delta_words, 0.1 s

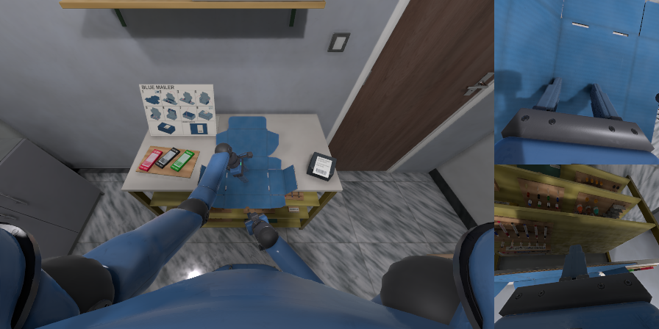R 14 845 290, -28 74 61, -91 0 -42, 0. L -8 809 499, 43 90 0, 0 0 -100, 56. Base. Head 0 55. Camera 1629, 0 82 58, 100 0 0

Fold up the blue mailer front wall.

R down 1 away 2 tipaway 0 L down 9 near 1 tipaway 0 B500500500 E500500
